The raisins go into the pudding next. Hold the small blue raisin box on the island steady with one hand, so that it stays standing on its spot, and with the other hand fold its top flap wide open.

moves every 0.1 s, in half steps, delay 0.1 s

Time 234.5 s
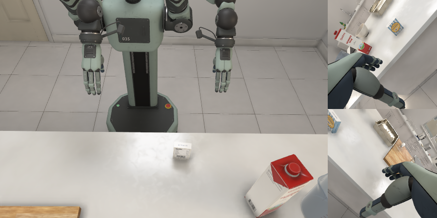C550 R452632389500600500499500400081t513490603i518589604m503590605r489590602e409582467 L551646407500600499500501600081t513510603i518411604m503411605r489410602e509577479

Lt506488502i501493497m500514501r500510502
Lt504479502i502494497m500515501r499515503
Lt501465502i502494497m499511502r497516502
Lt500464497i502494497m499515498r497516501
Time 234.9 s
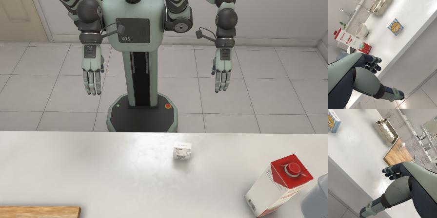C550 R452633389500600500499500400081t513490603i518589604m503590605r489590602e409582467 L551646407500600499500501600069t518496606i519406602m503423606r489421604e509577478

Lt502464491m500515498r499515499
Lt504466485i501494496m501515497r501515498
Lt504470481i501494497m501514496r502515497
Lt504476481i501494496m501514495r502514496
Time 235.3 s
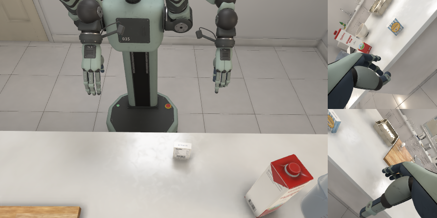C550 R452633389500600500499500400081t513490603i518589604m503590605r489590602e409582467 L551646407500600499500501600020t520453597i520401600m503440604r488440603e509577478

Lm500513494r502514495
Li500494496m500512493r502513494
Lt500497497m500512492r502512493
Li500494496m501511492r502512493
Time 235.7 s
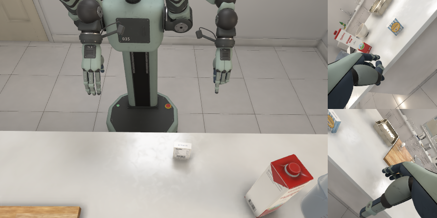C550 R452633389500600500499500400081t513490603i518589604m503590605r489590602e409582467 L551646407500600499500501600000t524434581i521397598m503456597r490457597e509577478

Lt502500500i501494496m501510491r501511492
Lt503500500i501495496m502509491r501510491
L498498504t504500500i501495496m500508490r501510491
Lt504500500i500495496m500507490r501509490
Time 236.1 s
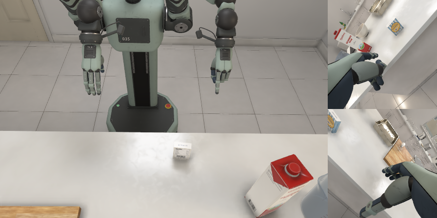C550 R452633389500600500499500400081t513490603i518589604m503590605r489590602e409582467 L551646407500600499500501600000t526434581i521392594m505468586r491470587e509577478

L498498504t501501500m500506490r501507490
Lt497500500i500495495m500504491
Lt495500500i501495495m500502493r501502494
Li501495495m500500495r500500495
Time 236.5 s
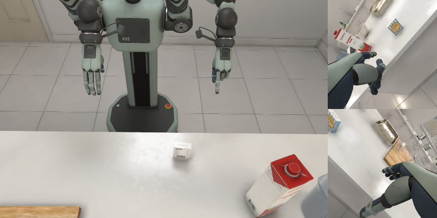C550 R452633389500600500499500400081t513490603i518589604m503590605r489590602e409582467 L550646408500600499500501600000t526434581i521387590m505475574r493478576e509577479

R502500501499500497500t500502501i500498501m500497500r500497500 L497500501m500499496r500500496
R508502492499500493500t500506501i500494501m500494500r500494500 L495502496498502499500i500495495m500499496r500499496
R518506484499500487500t500509501i500491501m500491500r500491500 L491508490496504500500i500495495m500498496r500499496
R530514469498500480500t500511500i500489500m500489500r500490500 L486514481493508501500i500496495m500498496r500499496
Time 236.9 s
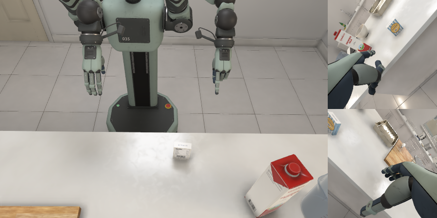C550 R454633388503600499499499400079t513493604i518585605m503586605r490586602e409582466 L550647407500600498501502600000t523434581i522383585m505474568r493478571e509577478

R542520457495498470500t500511500i500490500m500489500r500489500 L480520474492510503500i501496495m500498496r500499496
R552524450495498465500t500507501i500497500m500498500r500494500 L477524468490510502500m500498496r500499496
R552524448494500463500t500501500i500499500m500499500r500500499 L473526467488512502500i501496495m500498496r500499496
R554526449495500461500t500502500i500498500m500498500r500499500 L475526468488512502500i500498497m500498497r500499496
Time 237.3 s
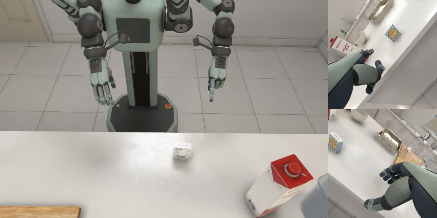C550 R464638378525597497499497400059t513505605i518575605m503576605r490575602e407588459 L545651400498600492508508599000t523434581i523379582m505472563r493477566e511578475

R556528450495498461500t500507500i500496500m500497500r500497500 L477526468490512502500r500499496
R557530448493498460500t501522498i500488500m500493500 L477526468488512502500r500498496
R557532448493498460500t500501500i500499500m500498500r500498500 L475528468488512502500r500498496
R555534452495500461500t500495500m500499500 L477530468488512502500i500497497r500498497
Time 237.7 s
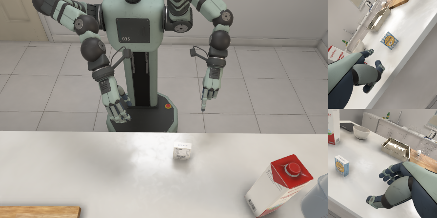C550 R477644366551586493499493400042t513516604i518568606m503572605r490573602e406598449 L540657393496599485517516597000t523434581i522380582m505470561r493475561e513581469

R556536454496500459500 L477530468490512502500r499498497
R558538455493498460500 L478530469490512502500
R559540458493498460500 L480532470488512502500i500501501
R555542463494500463500 L481532472488512502500i500502502r500499499
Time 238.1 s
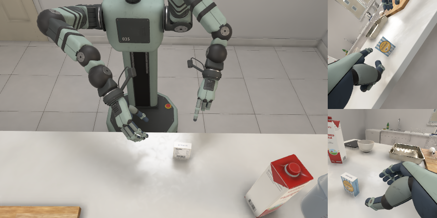C550 R490651355574567491497490401053t513507605i518572605m503572605r490573602e408613439 L535664385493597478525523594000t523434581i522377579m505470561r492473557e516584463

R549542471495500465500 L484530476490510502500
R544540479495498470500 L487526479493510501500
R533534488497498477500 L491522485494508499500
R521524496498500484500 L492516492496504500500
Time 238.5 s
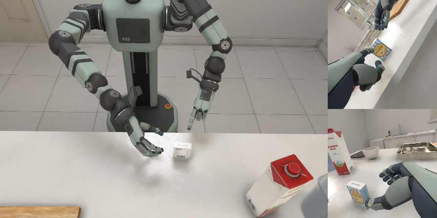C550 R501660349587548490495488401053t513507605i518572605m503572605r490573602e413629433 L532671379490596473532529590000t523434581i522380581m505470561r492472556e520589456

R511514500498500490500 L495508496497502501500
hold
hold
hold
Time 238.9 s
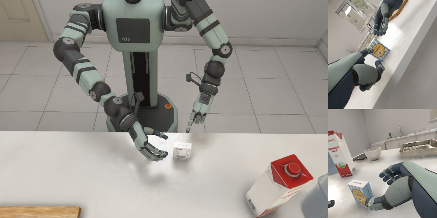C550 R503663348590542490495487401053t513507605i518572605m503572605r490573602e416635432 L532672378489595471533531589000t523434581i522380581m505470561r492472556e521591454

hold
hold
hold
R498496506
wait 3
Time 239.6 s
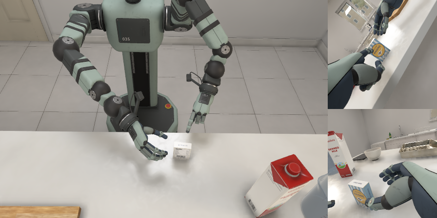C550 R503663349590542490495487401053t513507605i518572605m503572605r490573602e415635432 L532673378489595471533531589000t523434581i522380581m505470561r492472556e521591454

R510508502501502498500t500502500i500498500m500497500r500497500 L497498501t500502501
R522516500t500504500i500495500m500495500r500495500
R530522500500502500500m500495500r500495500 L497500497
R535520500500502500500t500504500i500495500m500495500r500495500 L496500494
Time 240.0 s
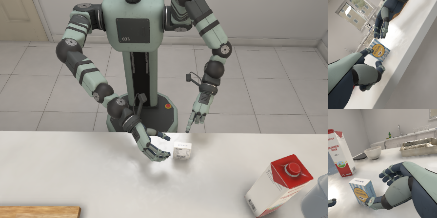C550 R506665348590542489494488401048t513509605i518569605m503569605r490569602e418637432 L532672378489595471533531589000t523435581i522380581m505470561r492472556e521591454

R535520500t500504500i500495500m500495500r500495500 L495500491498500499500
R533516499i500495500m500495500r500495500 L493500491t500500499
R524510499t500504500i500495500m500495500r500495500 L493500491
R514506502t500504500i500495500m500495500r500495500 L493500491
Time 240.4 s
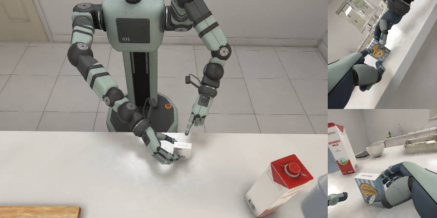C550 R514669347590542489493488401038t513513605i518564605m503563605r490564602e426641432 L531673376489595471533531589000t523436581i522380581m505470561r492472556e521592453

Rt500504500i500495500m500495500r500495500 L493502491t501499499
Rt500505500i500495500m500495500r500495500 L491502490
Rt500505500i500494500m500495500r500495500 L493500491500498500500
Rt500505500i500494500m500495500r500495500 L495500491
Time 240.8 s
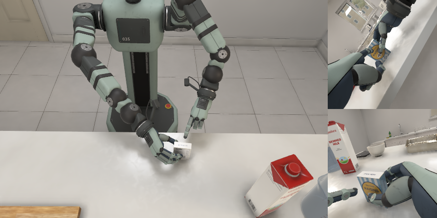C550 R515670347590542488493488401028t513517605i518558605m503557605r490558602e429642433 L530674373489595471533531589000t524435580i522380581m505470561r492472556e520593452

Rt500505500i500494500m500495500r500495500 L495500491
Rt499506500i500494500m500495500r500495500 L496500494
Rt499506500i500494500m500495500r500495500 L496498498
Rt500501500i500499500m500495500r500495500 L498498499
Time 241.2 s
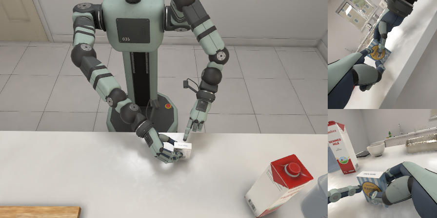C550 R515670347590542488493488401017t513522605i518552606m504552605r490552602e429642433 L529674371489595471532531589000t524435580i522380581m505470561r492472556e520594451

Rt500503499i500498499m500499500r500495500 L497498501
Rt500509498i500495498m500499499r500494500
Rt501513497i500493498
Rm500498499r500498499
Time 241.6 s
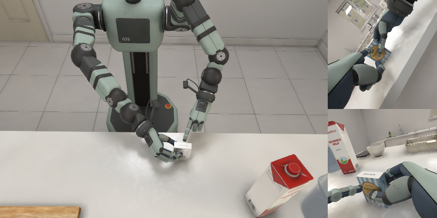C550 R515670347590542488493488401016t513522605i518551606m503550606r489547603e429642433 L529674371489595471532531589000t524435580i522380581m505470561r492472556e520594451

Rt500511497r500497499 L498498499
R498500504 L497496492
R498502504 L498494484
L497490486
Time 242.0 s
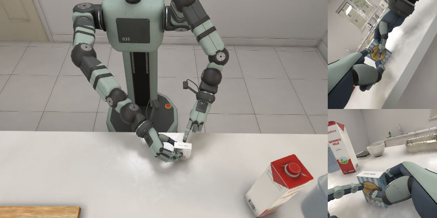C550 R515670347590542488493488401015t513522605i518551606m503550605r489547603e429642433 L529674369489595471533531589000t524435580i522380581m505470561r492472556e520594451

L499486493
L499482497
R498502504 L499480497e494502499
L498482495i500500501
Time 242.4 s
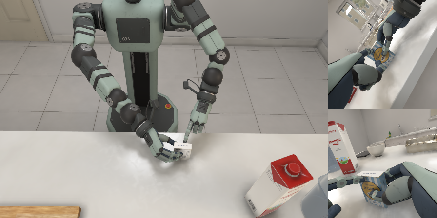C550 R515670347590542488493488401015t514523605i518551606m503550605r489547603e429642433 L529671367489595471533531589000t524435580i523380582m505470561r492472556e520594451

L497484492
Rt498510498r501496498 L498484488i500500501
L497486486i500499499
L498492484
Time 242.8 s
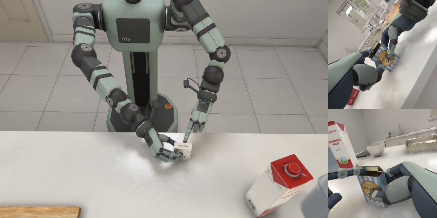C550 R515670347590542488493487401015t514523605i518551606m503550605r489547603e429642433 L528667365489595471533531589000t524435580i523380582m505470561r492472556e519594451

L498496484i499499499
L496498483i500499499
L495500485i500499499
L497504486
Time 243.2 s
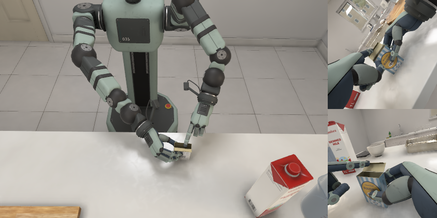C550 R515670347590542488493488401015t513522605i518551606m503550605r489547603e429642433 L528667361489595471533531589000t524435580i522378581m505470561r492472556e520596450

L498506488i500499499
L499504493i500499499
hold
L499492506i500499499
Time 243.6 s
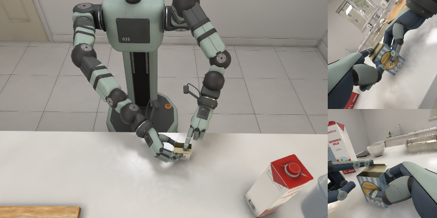C550 R515670347590542488493488401015t513522605i518551606m503550605r489547603e429642433 L528668359489595471533531589000t524435580i522378579m505470561r492472556e521598448

L499482517i500499499
L501470529
L501464538i500499499
L501468544
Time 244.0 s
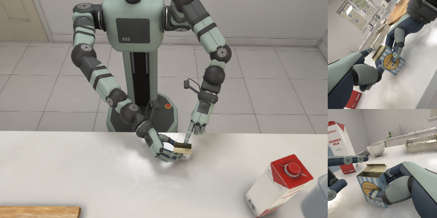C550 R515670347590541488493488401015t513522605i518551606m503550605r489547603e429642433 L528664363490595471532531589000t524435580i523377578m505470561r492472556e520595451

L501476544
L501486529
hold
Rt497511497m500499499 L497500501500500500500
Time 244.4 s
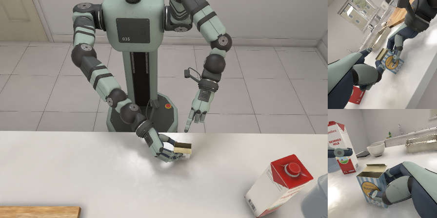C550 R515670347590542488493487401015t513522605i518551606m503550605r489547603e429642433 L529660370490595471532531589000t524435580i523376578m505470561r492472556e518589456

hold
R498498504
L499498502
hold
hold
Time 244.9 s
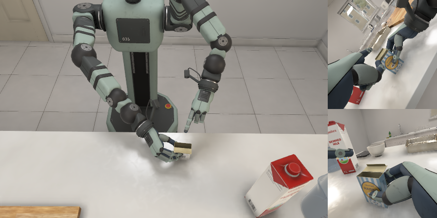C550 R515670347590542488493488401015t513522605i518551606m503550605r489547603e429642433 L529660369489595471532531589000t524435580i523376578m505470561r492472556e518589456

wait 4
Rt498510497i499495498r501497499
Rt499505499i500497499m500499500r500499499 L500496504
Rt500500501i501500500m500501500r499500500 L502492510
R498498504t500499500i500501500r500501500 L504488517
Ri500501500 L505486524
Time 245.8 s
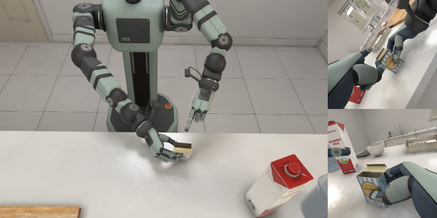C550 R515670347590542488493488401017t513521606i519551606m503550605r489547603e429642433 L529659370489595470532531589000t524435580i523376578m505470561r492472556e518589457

Rt500500499i500501500m500502500r501501500 L506482527
R497496503t500499500i500502500m500502500r500502500 L506480527
R487496505t500495500i500506500m500506500r500506500 L506482527
R473496506t500493499i499510499m500509500r500507499 L506482527
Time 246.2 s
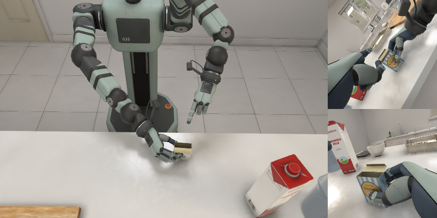C550 R515670347590542489493488401020t513520605i518553606m503552605r490549603e429642433 L531656376489595470532531589000t524435580i523376578m505470561r492472556e518586461

R457488510t500492499i499511499m500512500r500511499 L506482527
R443478517t500491499i500511499m500512500r500513500 L508482527
R437464525t500491500i500511500m500512500r500516500 L506482527
R440452533t500490500i500511500m500512500r500516500 L507480525
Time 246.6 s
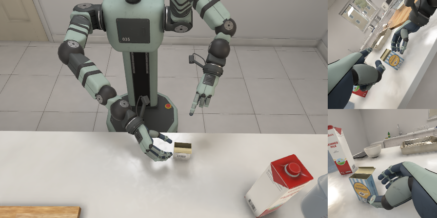C550 R505667350590542488493488401042t513511604i518566605m503565605r489562602e419638432 L533652381489595471532531589000t524435580i523376578m505470561r492472556e519583465

R451444538t500489500i500512500m500512500r500514500 L508482523
R465444537t500490500i500510500m500510500r500511500 L506486522
R481454529t500494500r500507500 L505492515
R491468520t500498500 L502494510
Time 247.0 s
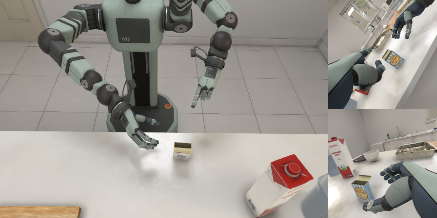C550 R496656357590542488493487401068t513498604i518579605m503579605r489579602e404628434 L534649385490595470532531589000t524435580i523376578m505470561r492472556e519580469

R497484512
R498494506
L499498502
hold
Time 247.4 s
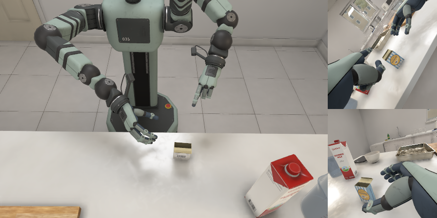C550 R495653359590542488493488401070t513498604i518581605m503580605r489581602e402625436 L535649386490595471532531589000t524435580i523376578m505470561r492472556e519580469

hold
hold
hold
hold
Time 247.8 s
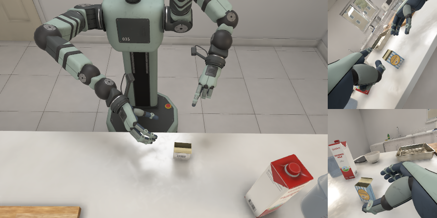C550 R495653359590542488493488401070t513498604i518581605m503580605r489581602e401625436 L535648386490595471532531589000t524435580i523376578m505470561r492472556e519580470

hold
hold
hold
hold
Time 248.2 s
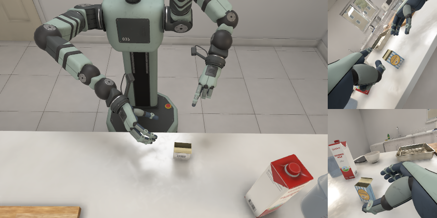C550 R495653359590542488493488401070t513498604i518581605m503580605r489581602e401625436 L535648386490595471532531589000t524435580i523376578m505470561r492472556e519580470

done
